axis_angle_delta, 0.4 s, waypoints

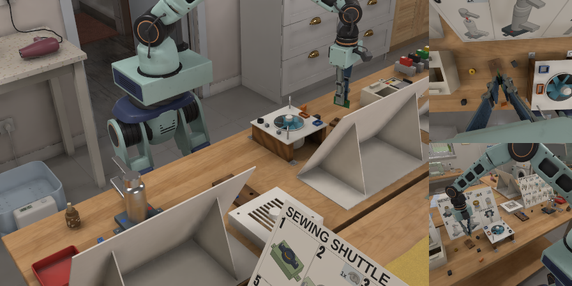R 469 400 114, 0 0 -100, 22 -97 0, 12. Base. Camera 1465 -778 921, -70 48 -54, 59 81 -5

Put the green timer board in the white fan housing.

position: -2.5 -13.8 3.3; rotation: -0.06 0.03 -1.00 7.1; gripper: 0.1
